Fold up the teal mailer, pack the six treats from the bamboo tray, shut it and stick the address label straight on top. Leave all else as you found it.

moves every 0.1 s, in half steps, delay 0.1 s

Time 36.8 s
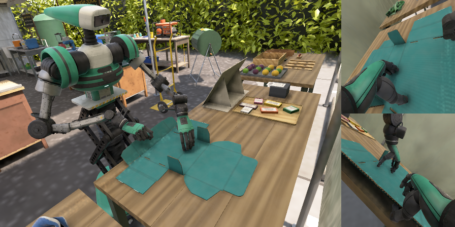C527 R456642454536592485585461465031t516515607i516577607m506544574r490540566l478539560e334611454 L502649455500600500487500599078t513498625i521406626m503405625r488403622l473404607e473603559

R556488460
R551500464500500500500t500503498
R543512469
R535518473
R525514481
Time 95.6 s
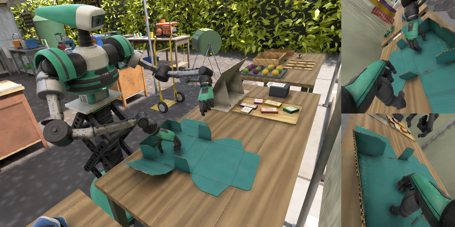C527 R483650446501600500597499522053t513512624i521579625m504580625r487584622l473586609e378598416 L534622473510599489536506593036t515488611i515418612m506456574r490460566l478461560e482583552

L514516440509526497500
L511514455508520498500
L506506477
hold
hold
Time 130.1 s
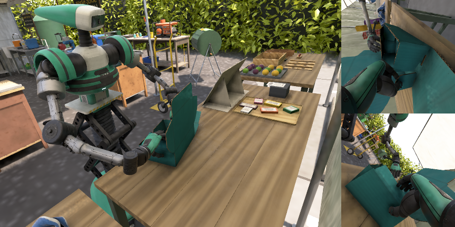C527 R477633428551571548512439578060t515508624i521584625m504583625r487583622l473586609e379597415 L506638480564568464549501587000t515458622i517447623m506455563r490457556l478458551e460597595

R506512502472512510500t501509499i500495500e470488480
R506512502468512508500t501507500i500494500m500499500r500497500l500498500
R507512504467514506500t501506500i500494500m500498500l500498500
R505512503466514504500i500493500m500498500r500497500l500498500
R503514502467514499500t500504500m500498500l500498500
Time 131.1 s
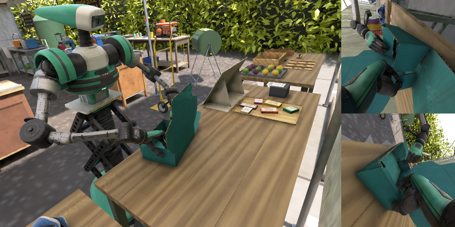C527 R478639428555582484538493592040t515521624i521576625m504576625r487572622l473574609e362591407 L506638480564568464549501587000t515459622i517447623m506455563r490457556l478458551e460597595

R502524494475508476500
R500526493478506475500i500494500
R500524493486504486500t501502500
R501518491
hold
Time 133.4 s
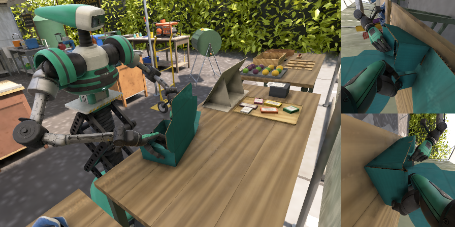C527 R479641427568567470542497591040t515524623i518582625m504576625r487571622l473573609e356593409 L506638480564568464549501587000t515459622i517448623m506455563r490457556l478458551e460597595

R504520491
R504518491
R504516493
R503514495497502505500
R503514495t500503500i502492500
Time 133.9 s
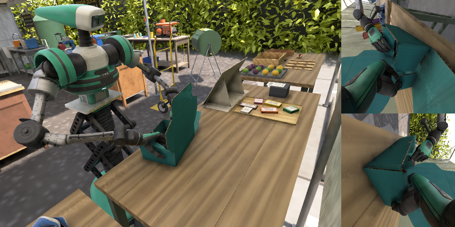C527 R479641427567567470543498590041t516522623i519580625m504575625r487571622l473573609e356593409 L506638480564568464549501587000t515459622i517448623m506455563r490457556l478458551e460597595

R505512496t500504500
R504510498t500505500i502494500
R506508499t500507499i502494500
R504508501t500509498m500499500
R504506501i502494500
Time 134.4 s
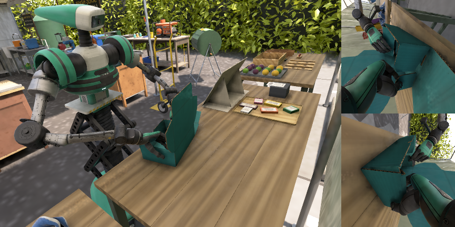C527 R479641428567568469543499590042t516520624i519577625m504575625r487571622l473573609e357594409 L506638480564568464549501587000t515459622i517448623m506455563r490457556l478458551e460597595

R505506503t500508499i501496500
R507504504t500503500i500499500
R506502506t500501500i500501500m500501500
R506502506t499501500i500503500m500502500r500502500l500502500
R506500506t499503500i500502500r500501500l500501500 Li508534477
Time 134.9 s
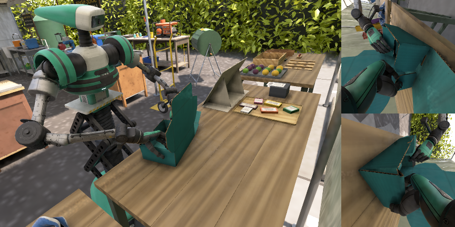C527 R480641429566568469543500590046t517515625i519577625m504575625r487571622l473573609e357594410 L506638480564568464549501587000t515459622i517448623m506455563r490457556l478458551e460597595

R506498506t499503500i500502500m500502500r500502500l500502500 Lt509472486
R506496506t499501499i500504500m500504500r500504500l500504500
Rt499497499i501508500m500507500r500512500l500511500
Ri502508500
Rt498500499i502506500l500506500
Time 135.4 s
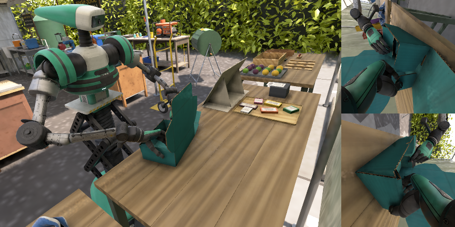C527 R480640430566568469543500590059t516509624i520585625m504581625r487580622l472582610e358594410 L506638480564568464549501587000t516460622i517448623m506455563r490457556l478458551e460597595

Rt498501500i502503500
Rt498502500 Lt508471484i508532477
Ri501500500 Lt509471485i508532478
Rt500505500i500498500r500497500l500498500 L499518502t508479490i506526484
Rt501512500i499494501m500498500r500496500l500497500 L499516502t506485494i504520489
Rt501519499i499490501m500496500 L501514503t503493498i502510496
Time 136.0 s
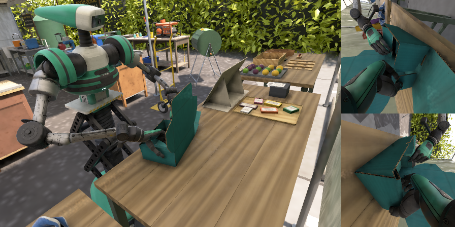C527 R480640430566568469543500590062t515509624i522589625m504583625r487583622l472584610e358595410 L506638480564568464549500587000t516460622i517448623m506455563r490457556l478458551e460597595

Rt501520498i499489500m500495500 L501512503t500499500i500499500
Rt501517498 L499510502t500500499
Rt501509499i500494499m500496500r500495500l500495500 L499506502t500498499
Rt500503500m500496500r500494500l500494500 L499500502t500499499
Rt500501500i501497500m500498500 L500496500t500501500i500499500
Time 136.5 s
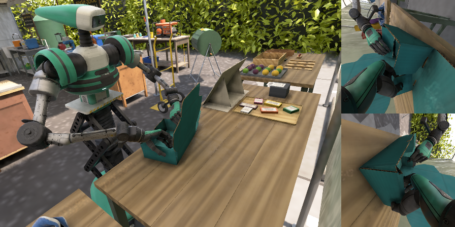C527 R480640430566568469543500590043t515521624i520581625m504577625r487578622l472579610e358595410 L506639480563569465549500587000t515462623i517446624m506455563r490457556l478458551e460597595

Rt499500500i501498500 L503472499498498499500t500509500i499491500m500501503r500502502l500501502
Rt499499500i501499500m500501500 L504442501498494496500t500506501i499492501m500502504r500501504l501502503
R500502500 L503434502497486501500t500509501i499489501m500501507r500501503l501502503
Rt499499500 L499442502493480507500t500504501i499495501r501503504l501502503
Ri501500500 L493462503489476512500t500505501i499496501m500501504r500501505l501502503
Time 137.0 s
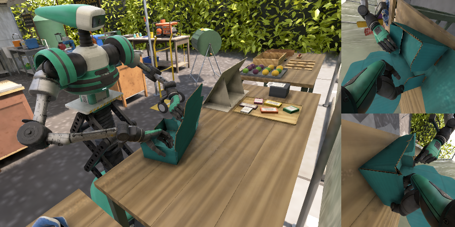C527 R481640430566568469543500590045t515519624i521581625m504576625r487575622l472577610e358595410 L507628481565569468542502591010t515471624i516435625m506457569r490458559l478461554e460596596

Rm500501500 L491484503488474518500t500502501m500500502l500500502
Rt501500500i500501500 L488494504488472521500t500502500i500498500m500500502r500499503l500500502
L488496504487472520500i500499500m500500502r500500502
L488498504487472520500t500501500i500499500m500500502r500500502l501500502
Ri500499500 L488496504487474520500t500502500i500499500m500499502
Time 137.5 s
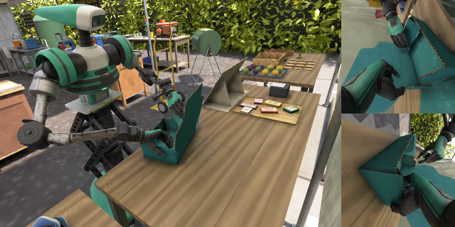C527 R480640430566568469543500590047t515518624i521582625m504577625r487575622l472577610e358595410 L504624482559577475516519597015t515475624i515432625m506458573r490460565l478462558e452602595

L488496504487474520500i500499500r500500501
L488496504487472520500i500499500
L488498504488472521500
Rt500499500 L488496504487474523500t500501500i500499500
L488496504487474520500
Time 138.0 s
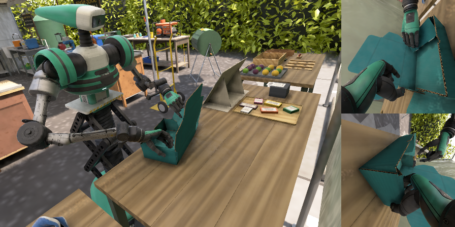C527 R480640430566568469543500590047t515518624i520582625m504577625r487575622l472577610e358595410 L500623484547586479484532593018t515476624i515430625m506457574r490459566l479462559e438611590

L488498504487472520500t500501500i500499500
Rt500495500m500504500r500507500l500507500 L488496504487472520500
Rt500493500i501501500m500506500r500509500l500509500 L488496504487474520500t500501500i500499500
L489498505488474521500
Ri501501500m500503500 L489498505488472521500t500502500
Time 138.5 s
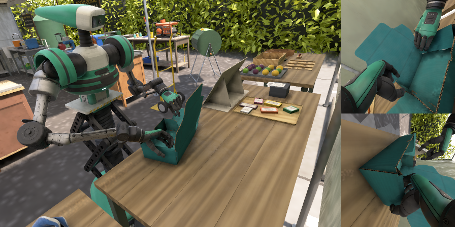C527 R480640430566568469543500590056t515512624i521583625m504582625r487583622l472585610e358595410 L496623485535591478454537581020t515478624i515428625m506456574r490459566l479462559e426617582

L487498505487472520500t500501500
L487496505487474520500t500501500i499499500e469506482
L488498507488474521500e482502490
Ri500500501 L488498507487474523500t500501500i500499500e491500496
L489498505485474522500i500499500e489500495
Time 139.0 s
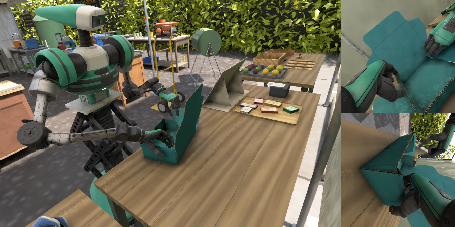C527 R480640430566568469543500590058t515511624i521584625m504583625r487583622l472586610e358595410 L492623487522594474428534561022t515479624i515428625m506456574r490459566l479462559e418618578

L488498504487472520500e493500500
L487498505488472521500t500501500i500499500e501498506
L488498507488474521500i500499500e501500503
L488498507485474522500t500502500i500499500e499500502
L487498505485474522500i500499500e496502499
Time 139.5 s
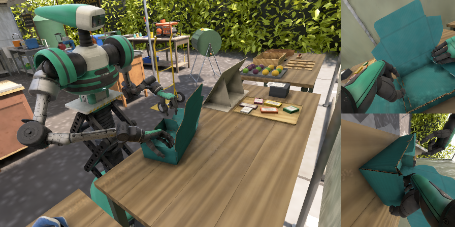C527 R480640430566568469543500590059t515511624i521584626m504583625r487583622l472586610e358594410 L489622488513593467411526538024t515480624i515426625m506456574r490459566l479462559e417618578

Ri501499499 L487498505488474521500i500499500e500500500
L488500507488474521500e498500499
Ri500498499 L492500504490482515500e495500497
Ri500498500 L496500502496492507500
hold
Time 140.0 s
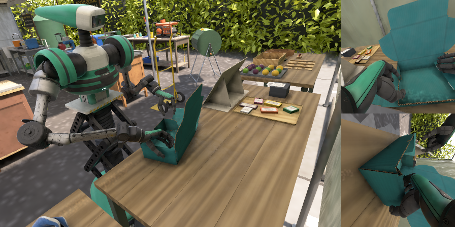C527 R480640430566568469543500590058t515511624i521584625m504583625r487583622l472586610e358595410 L486622489505591458402513516025t514481624i515425626m506456574r490459566l479462559e415618578

hold
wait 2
L497498501
L497496501
hold
hold
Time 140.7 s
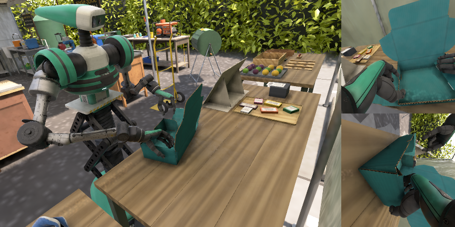C527 R480640430566568469543500590058t515511624i521584625m504583625r487583622l472586610e358595410 L485621489505591458402513516025t514481624i515425626m506456574r490459566l479462559e415618578

hold
Lt500504501i500495500m500500502
Ri500498501 Lt500518501i501478497m499496514r500501506l500500502
Lt500536496i503465493m497468537r498486535l500498521
Lt500545485i505459486m497435536r496448548l496472543
Lt500535483i505467485m499424516r497417530l490431534
Lt500519486i503481489r500433505l489421504
